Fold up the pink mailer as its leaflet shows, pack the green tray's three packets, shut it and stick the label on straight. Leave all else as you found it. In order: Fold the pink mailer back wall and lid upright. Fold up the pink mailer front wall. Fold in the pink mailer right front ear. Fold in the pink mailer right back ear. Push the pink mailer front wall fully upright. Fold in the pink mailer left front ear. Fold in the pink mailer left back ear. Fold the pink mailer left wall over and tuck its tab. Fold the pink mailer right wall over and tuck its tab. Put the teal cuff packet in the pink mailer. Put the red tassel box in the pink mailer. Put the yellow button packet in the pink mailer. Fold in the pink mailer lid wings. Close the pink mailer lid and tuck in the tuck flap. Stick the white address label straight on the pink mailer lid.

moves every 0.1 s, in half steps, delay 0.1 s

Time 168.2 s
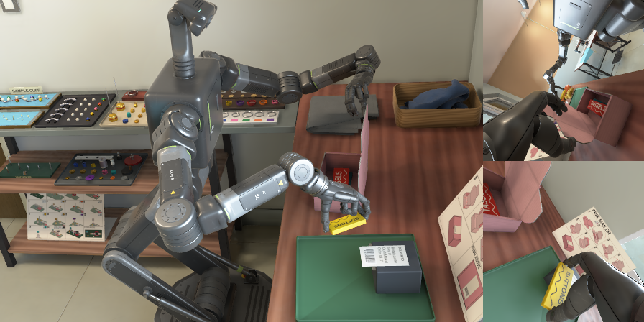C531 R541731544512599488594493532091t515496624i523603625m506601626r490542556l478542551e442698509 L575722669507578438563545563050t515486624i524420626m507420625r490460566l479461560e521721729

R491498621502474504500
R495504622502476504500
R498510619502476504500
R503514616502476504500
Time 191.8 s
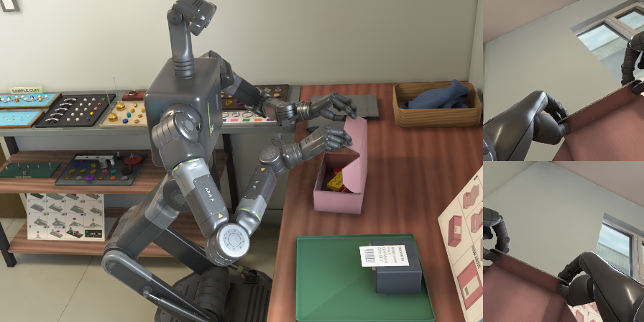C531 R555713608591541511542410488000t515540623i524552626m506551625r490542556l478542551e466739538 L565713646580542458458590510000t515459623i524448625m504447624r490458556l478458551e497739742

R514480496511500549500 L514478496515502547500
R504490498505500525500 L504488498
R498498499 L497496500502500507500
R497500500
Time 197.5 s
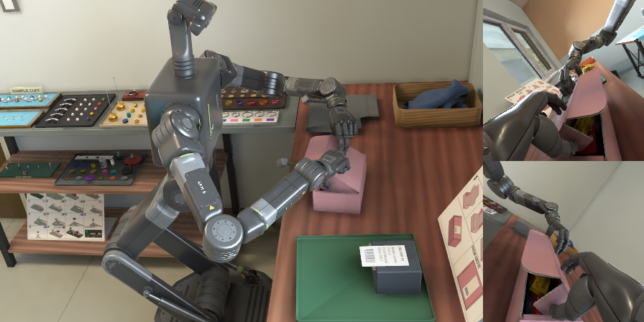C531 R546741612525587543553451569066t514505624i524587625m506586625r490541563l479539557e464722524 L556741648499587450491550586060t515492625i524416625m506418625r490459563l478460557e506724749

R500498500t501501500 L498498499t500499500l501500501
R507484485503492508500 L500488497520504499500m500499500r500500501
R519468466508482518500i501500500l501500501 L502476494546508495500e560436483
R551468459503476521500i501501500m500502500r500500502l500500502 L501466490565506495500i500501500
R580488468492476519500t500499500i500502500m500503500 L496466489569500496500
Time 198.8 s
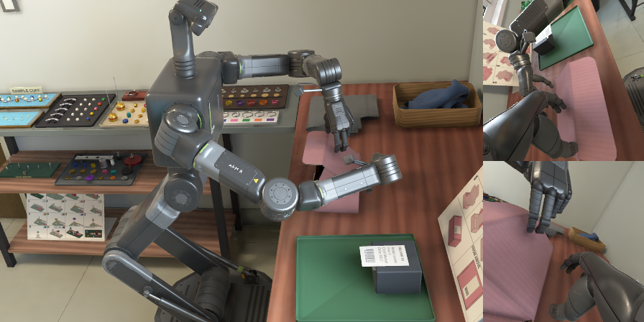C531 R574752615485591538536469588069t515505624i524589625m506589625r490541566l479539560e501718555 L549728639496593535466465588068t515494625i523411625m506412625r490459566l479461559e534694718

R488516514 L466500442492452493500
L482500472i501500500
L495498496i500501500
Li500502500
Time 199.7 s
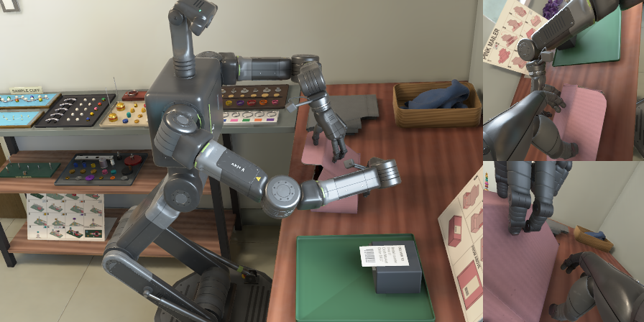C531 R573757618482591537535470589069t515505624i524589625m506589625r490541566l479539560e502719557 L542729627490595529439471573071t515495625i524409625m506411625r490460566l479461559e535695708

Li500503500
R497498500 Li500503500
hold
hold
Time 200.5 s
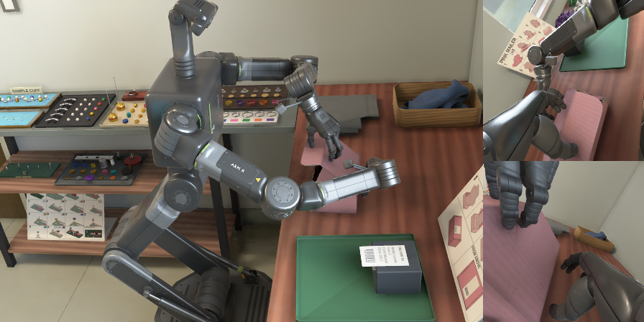C531 R571757618482591537534470589069t515505624i524589625m506589625r490541566l479539560e501719557 L538729626503599514432491573069t514496625i524412626m506411625r490460566l479461559e535697711

R488498505500496500500 L500528500462502467500
R489500504 L518536497474502478500
R489498504500496500500 L531540492491500492500t502497500e487524521
R489498504 L535538490502498501500t501496500
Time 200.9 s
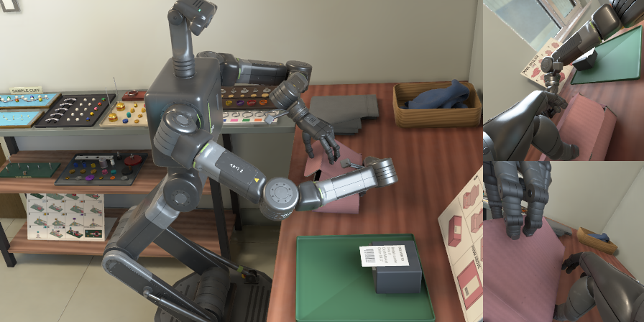C531 R569757620481591537532470590069t514504624i523589625m506589625r490541566l479539560e501720556 L539734625522597492434521572073t515499624i524411626m506411625r490460566l479461559e530707722

R489500504t502500501 L525524492t500494500
Rt503500501 L513510498503500500500t499492500
Lt499492500
Rt504500500 Lt499492501
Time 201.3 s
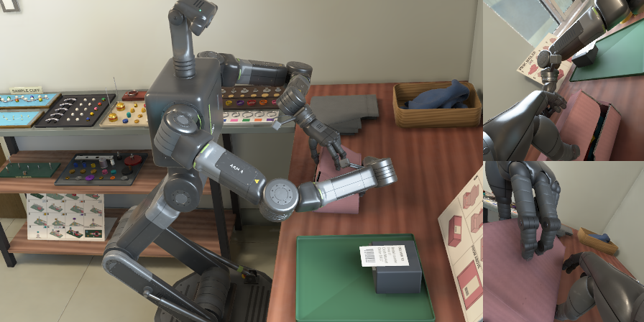C531 R569757620481591536531470590069t512505624i522589625m506589625r490541566l479539560e500720556 L543739624520598494433518572072t517499624i524411626m506411625r490460566l479461559e530708722

Rt505500500i502501500 L503500500498500499500t498492501
Ri503501501
Rt506495500i503505500m500505500 L500506500495500496500t498491500
Rt506494500i503506500 L492518501491498489500
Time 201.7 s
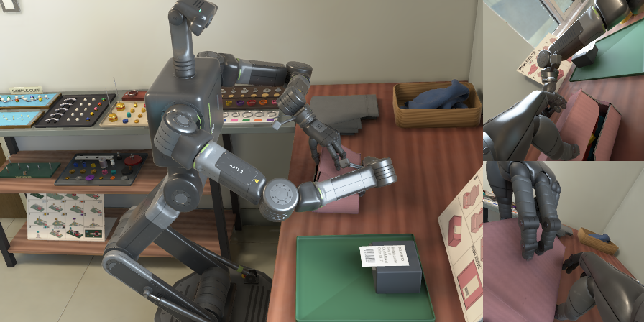C531 R569757620481591536531470590069t513505624i523589626m506589625r490541566l479539560e500720556 L543739624520598494433518572072t516498624i524411626m506411625r490460566l479461559e530708722

Rt506493500i502506500 L483528504491496489500t498491500
Rt506493500i502505500m500501500 L480532504495492496500
R493500502t506494500 L485528503508490512500t498494501
Rt506494500 L490524499519492530500i500502500
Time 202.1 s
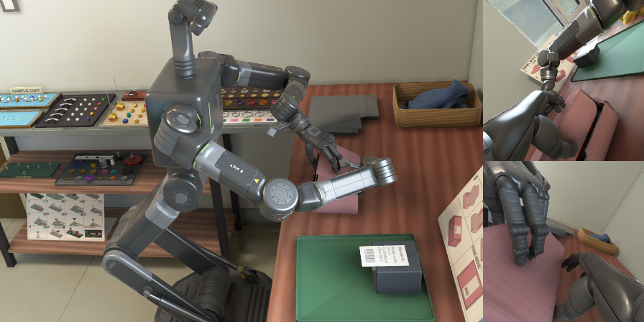C531 R568757620481591536531470590078t514501625i524594626m506594625r490541566l479539560e500720556 L540743624524597490431524568070t515494624i524408625m506411625r490460566l479461559e527713723

R500498497 L497520497527494545500t498495500i500504500
R511492494t503502500i500501500m500498500r500499499 L503518497531496553500
R514488493t501511501i499496501m500494500r500500497l500500498 L501512498526498546500t498497500i500504500
R510490495t499522500i498490501m500490500l501500497 Lt500501500i500505500
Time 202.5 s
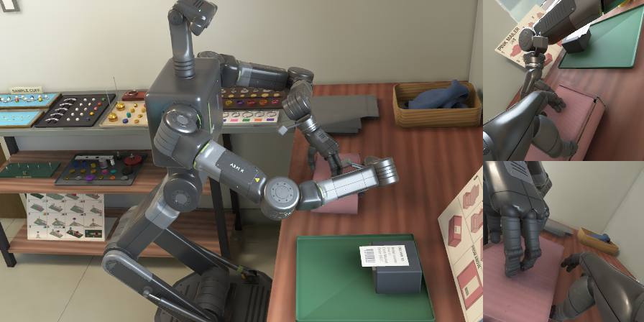C531 R570756619481591536531470590078t517501625i525595626m506592625r491540566l479539560e501720557 L539747624494600508426491567066t514490624i524409625m506411625r490460566l479461559e530711716

Rt499524498i498488500m500489499r500500497 L496500502505500510500t501505500
Rt499490499i500503499m500506500r499500502l500500502 Lm500500501
Rl500500502 Lt501504500i500499501
Rr500500502 Lt501502500
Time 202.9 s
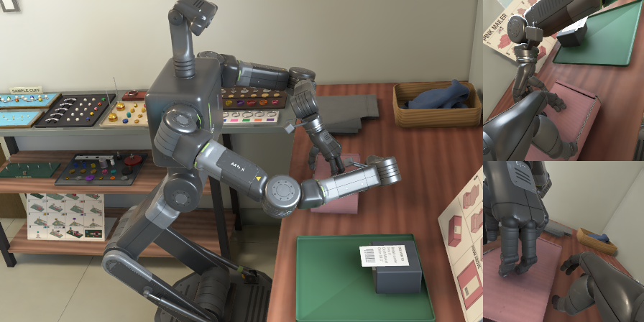C531 R571755619481591536531470590061t515513625i523589626m506588625r490540564l479539558e502719557 L538747624487599512427483566068t514494625i524413625m506410625r490460566l479461559e531709713

Rr500500501 Li500498500
R498496496500502500500t500501500i500499500m500497500 L497500500
R501486462495514493500t500508500i500493500m500491500 L497492500e504490498
R503478423492530485500t500511500i500489500m500488500 L500482503
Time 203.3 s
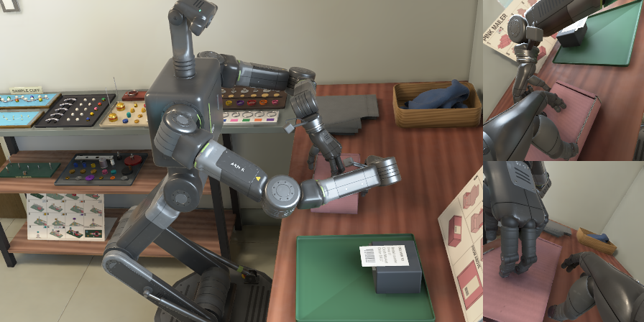C531 R571755618481591536532470590075t515502625i524593626m506591625r490540566l479539559e502719557 L538747624487598512427483566070t515496625i524411625m506410625r490460566l479461559e531709713

R494476397489544480500t500510500i500489500m500488500e422498388 L506474511501508498500
R479478390487552475500t500509500i500489500m500488500 L514474520501516498500
R465480391488556471500t500509500i500488500m500489500 L524480534500526500500
R457480397489558470500t500509500i500495500m500495500 L530488545500532500500
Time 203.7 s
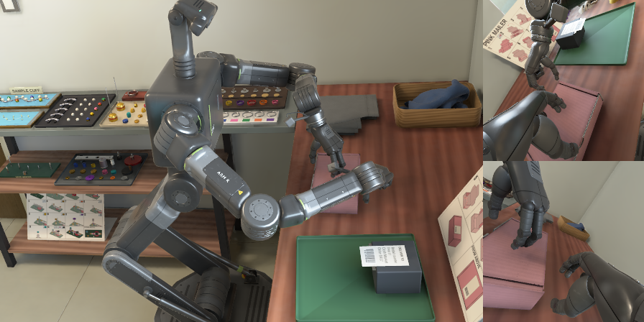C531 R570751597506595530555472579047t515515625i524578626m506576625r490540566l479539559e488718537 L540743627488598514432482571070t515496625i524411625m506411626r490460566l479461559e532706715

R450482402492558469500t500503500i500494500m500497500 L534494550500536500500
R450482407493556468500t500504500 L534496550501536498500
R450484417495552469500t500506499i500494499m500495499r500500499 L532496546501532498500
R455486427495546472500t500502500i500499500m500499500r500500501e396512477 L529494540500530500500
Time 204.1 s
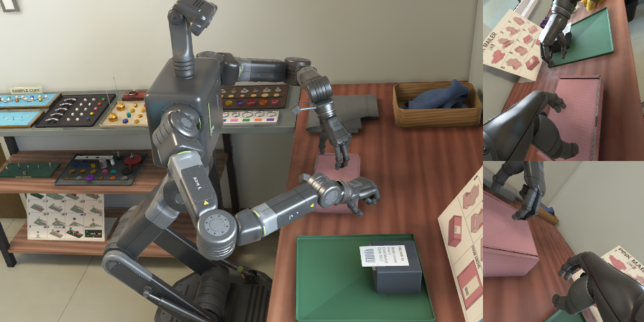C531 R561748576537592515574461554034t515522625i524570626m506571625r490540566l479539559e461714518 L548742636492598516452482586070t515496625i524411625m506411626r490460566l479461559e530704725

R456488428495544472500i500501500r500500501e400534496 L527496539502530501500
R460492426495546472500t500499500e403548509 L527496539503530500500
R462490422495548469500e406562527 L529496540501530498500
R465492415495552466500 L530496545500532500500
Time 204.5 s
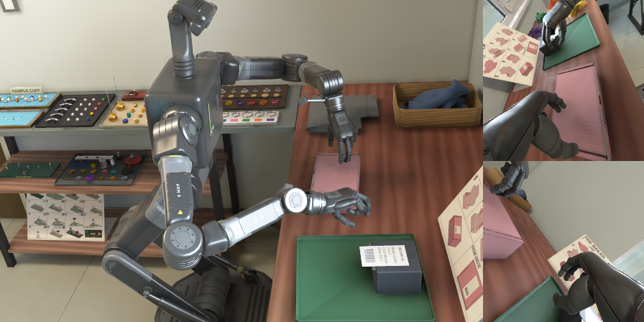C531 R553746560556583498579447532032t515523625i524570626m506570625r490540566l479539559e440719516 L554741644496598519471481594070t515496625i524411625m506411626r490460566l479461559e528703731

R467494406496554465500 L532496549500534500500
R474500398497556463500 L532496549501536498500
R481504399496554465500 L532496549501536498500
R492508411496546470500 L535496548503536500500
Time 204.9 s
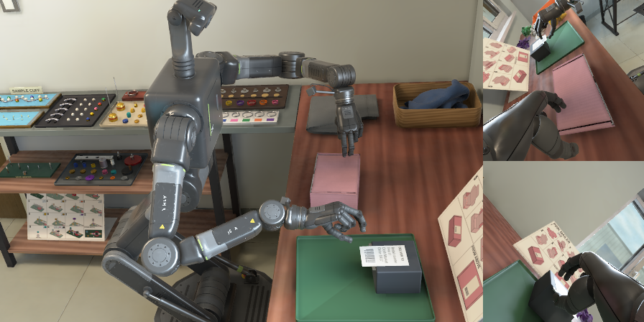C531 R548743541570566474569428506032t515524624i524570626m506570625r490540567l479539559e423738530 L560740653501598519494481598070t515496625i524411625m506411626r490460566l479461559e526702735

R499508433498534477500 L530498545503532500500
R503506463 L519498527500520500500
R500504487501508496500 L506498511500508500500
hold
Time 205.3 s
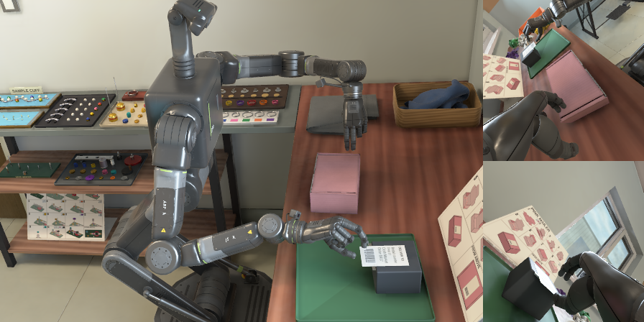C531 R547744529572556459560420495032t515523624i524570626m506570625r490540567l479539559e421753550 L566740660504598519512480597070t515496625i524411625m506411626r490460566l479461559e526701736

R497500500500502500500
hold
R503508500
R508522499
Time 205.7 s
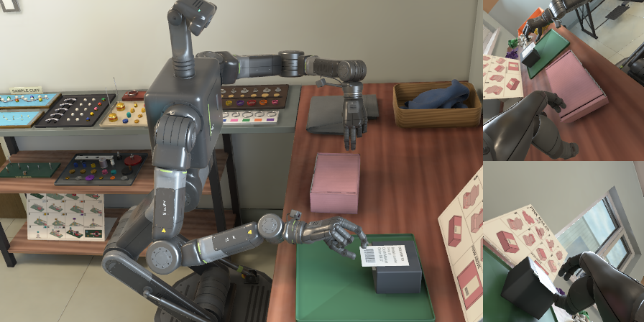C531 R547744529572556459559420494032t515523624i524570626m506570625r490540567l479539559e422754551 L566740660504598520512480597070t515496625i524411625m506411626r490460566l479461559e526701736

R514524499
R520514499
R524504500
R524500500
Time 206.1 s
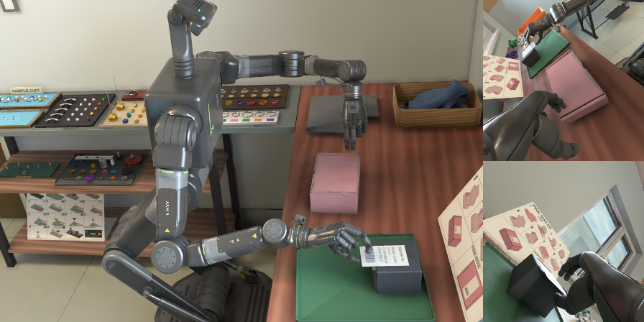C531 R551748528572556459559420494032t515523624i524570626m506570625r490540567l479539559e424756554 L566740660504598520512480597070t515496625i524411625m506411626r490460566l479461559e526701736

R518500500
R508498499
hold
hold
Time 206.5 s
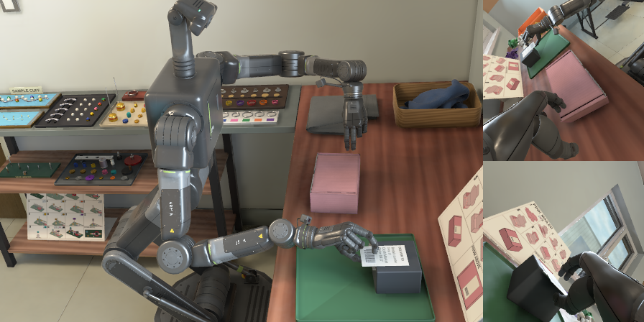C531 R554749528572556459560420494032t515523624i524570626m506570625r490540567l479539559e428756554 L566740660504598520512480597070t515496625i524411625m506411626r490460566l479461559e526701736

Rt500501500i500499500m500499500
R497498500499500502500t500505500i500494500m500495500
R496498502500500503500
R496498502500500506500t500505500i500494500m500495500
R496498502500500506500t500504500i500494500m500495500
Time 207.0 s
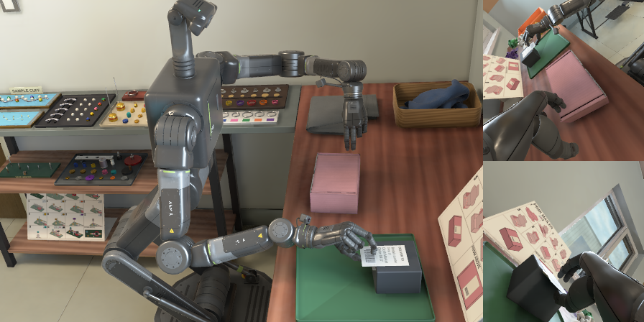C531 R554749528571557459561421494023t515528624i524565626m506566625r490540567l479539559e428756553 L566740660504598520512480597070t515496625i524411625m506411626r490460566l479461559e526701736

R497496500500500506500t500504500i500494500m500495500
R496496502t500504500i500494500m500495500
R494494500499500504500t500504500i500494500m500495500
R494496500500500506500t500505500i500494500m500495500
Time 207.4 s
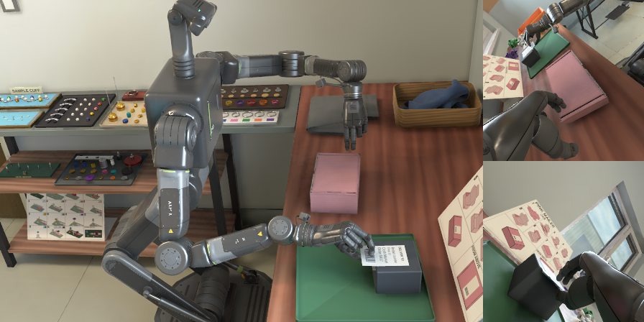C531 R553748528569560459563423494011t515533624i524558626m506559626r490540567l479539559e427754550 L566740660504598520512480597070t515496625i524411625m506411626r490460566l479461559e526701736

R496496502500500506500t500505500i500493500m500495500e498484475
R496496502502500504500t500505500i500496500m500495500e498486477
R496496502500500506500t500506500i499498499m500495500e499488483
Re500492487
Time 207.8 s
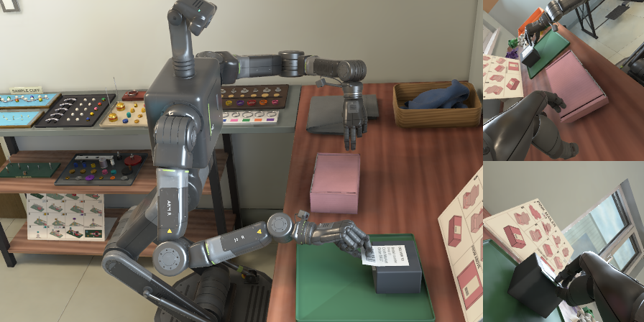C531 R552748528567562459566425493002t515536625i525554627m506553626r490540567l479539559e427752546 L566740660504598520512480597070t515496625i524411625m506411626r490460566l479461559e526701736

R499496502500500503500t500505498i499492498m500499499r500500499
Rt501509496i498490497m500497497r500500497l500500498
Rt501513495i498489496m500496497
Rt501511496i497489496r500500497l501500497
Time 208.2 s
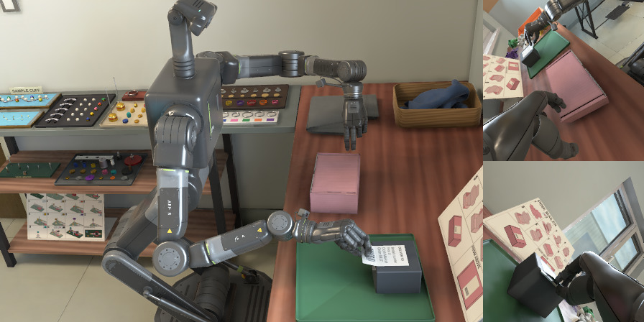C531 R552747528566563459567426493000t515539624i525554627m506552625r490540565l479539558e427750544 L566740660504598520512480597070t515496625i524411625m506411626r490460566l479461559e526701736

Rr500500497
R502496501r500500497l501501498
R507484501r500500497l500500498
R516472500
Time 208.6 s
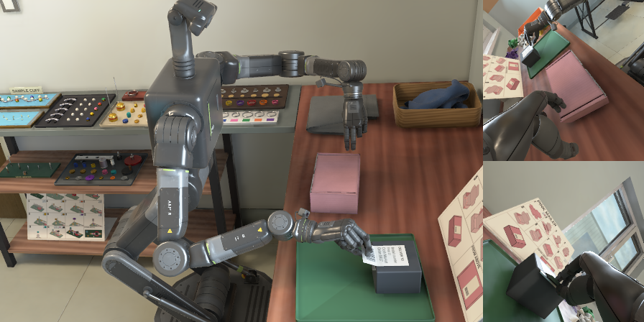C531 R552747528566563459567426493000t515540624i525553627m506551625r490540561l479540555e427750543 L566740660504598520512480597070t515496625i524411625m506411626r490460566l479461559e526701736

R520464499r500501497l500500498
R520464499t501508497i498493497l500501498
R520460499t501506498i498496498r500501497l500501498
R523458498
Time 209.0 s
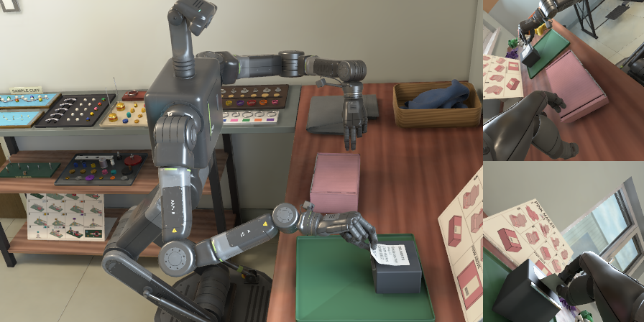C531 R556741528565564459567426493000t515540624i524549625m507552625r490541558l479540553e432748540 L566740660504598520512480597070t515496625i524411625m506411626r490460566l479461559e526701736

R523456498i499497499r500501499l500501499
R524456500i499496499
R524454500
R524450500
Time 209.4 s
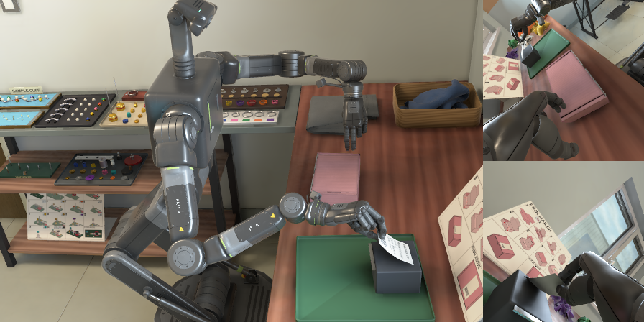C531 R562732527565564459567426493000t515540624i524551626m507552625r490542557l478541551e439745536 L566740660504598520512480597070t515496625i524411625m506411626r490460566l479461559e526701736

R524444500
R517442520
R504450554
R492460586498502499500
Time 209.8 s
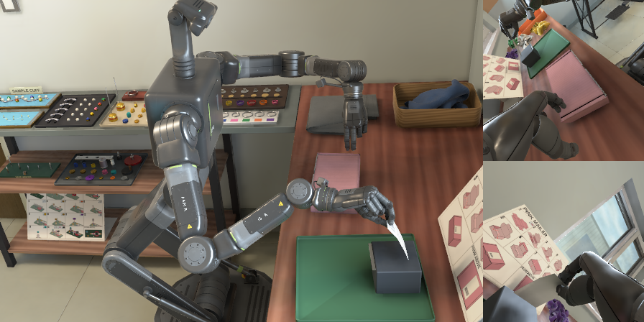C531 R566722529565564459567427493000t515540624i524550626m507552625r490542557l478541551e447741533 L566740660504598520512480597070t515496625i524411625m506411626r490460566l479461559e526701736

R485470600498504499500e540528542
R482478606500504497500e542532552
R481484611501504498500e544532562
R481488611501504498500e545534570
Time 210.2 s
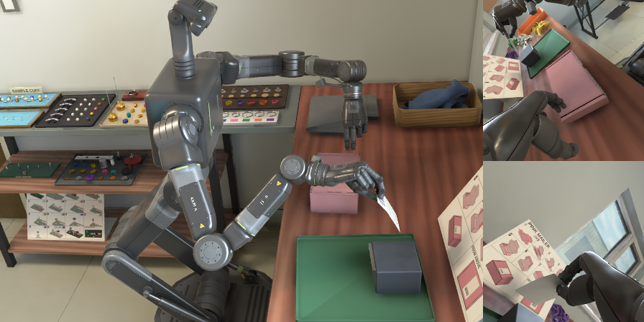C531 R564717547565563457567426492000t515540624i524550626m507552625r490542557l478541551e455746540 L566740660504598520512480597070t515496625i524411625m506411626r490460566l479461559e526701736

R480490609500504500500e543530576
R480494609498504499500r499501499e539528581
R481496611498504499500e536524584
R483502609501504498500e532522586
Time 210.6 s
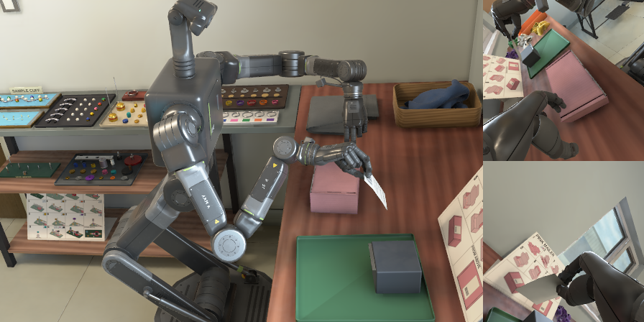C531 R560715572564562455566425490000t515539624i524550626m507552625r490542556l478541551e464752555 L566740660504598520512480597070t515496625i524411625m506411626r490460566l479461559e526701736

R483504609501504498500e534510571
R483508609500504500500e543494545
R481510608500504500500e545486539
R481514605500504500500t502508497m499495497e534496558
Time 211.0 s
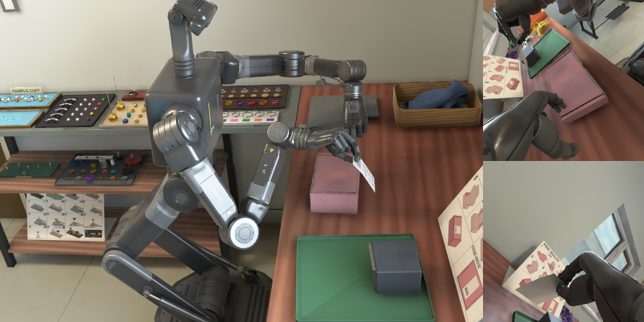C531 R557717594563562453565425488000t515539624i524550626m507552625r490543556l478541551e471754569 L566740661504598520512480597070t515496625i524411625m506411626r490460566l479461559e526701736

R481518605500504500500t502509497i499495498e519506577
R481520608500504500500t502510497m499494497e511508586
R480520606m500495497e510502580
R484516583501502498500t502508498i498496499m500496498e514494557
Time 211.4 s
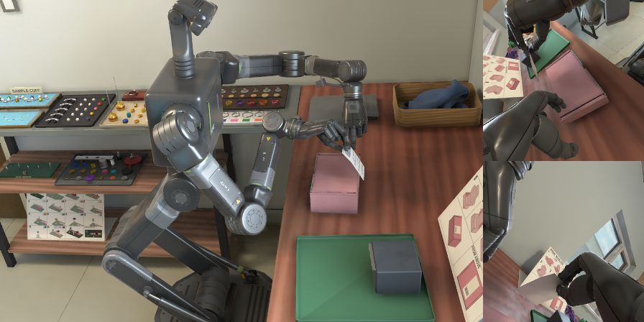C531 R553721616562561451564424486000t515540624i525550626m506552624r490543556l478541551e476754583 L566740661504598520512480597070t515496625i524411625m506411626r490460566l479461559e526701736

R490508542t502509497i498495498m500495497
hold
Rt502508497l500500499
R498498496500500500500t501506498i499496499m499496498
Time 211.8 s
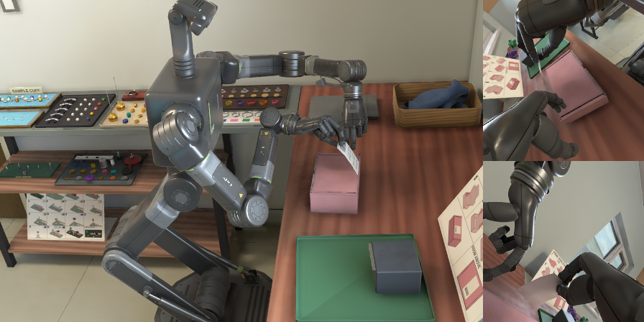C531 R552722624562561451563424485000t515540624i525551626m507552624r490543556l478541551e478753591 L566740661504598520512480597070t515496625i524411625m506411626r490460566l479461559e526701736

R497500497
R487512500498498499500l501500500
R477524499500496497500
R477528499501496496500
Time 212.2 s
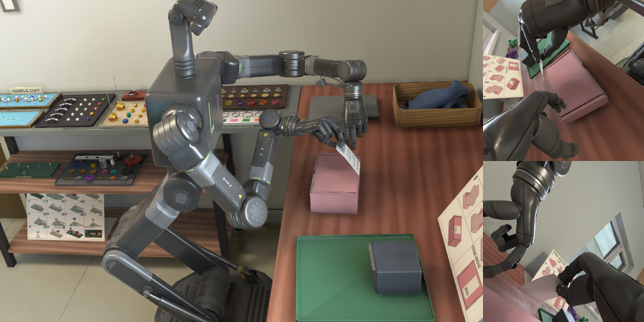C531 R551724624563561451563424486000t515539624i525550626m506552624r490543556l478542551e477754590 L566740661504598520512480597070t515496625i524411625m506411626r490460566l479461559e526701736

R484524497500498497500
R491520498
R494518498498500499500 L498498496
R486520501498500493500 L496498486
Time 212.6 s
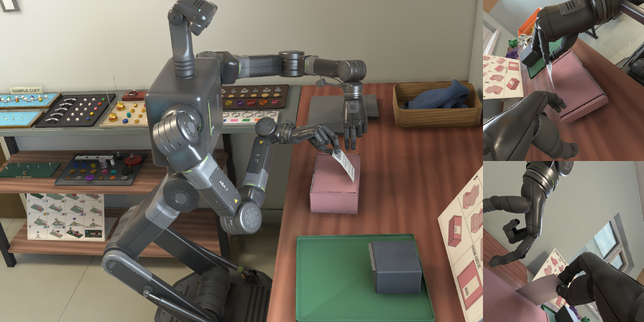C531 R548729624564559452562423487000t515539624i525550626m506552624r490543556l478542551e473756587 L566740661504598520512480597070t515496625i524411625m506411626r490460566l479461559e526701736

R473524503498500487500 L494498474
R468528504497500485500e476510479 L492498464e510494479
R469532505499500483500e479508479 L490500462
R473534503497500482500 L490500465
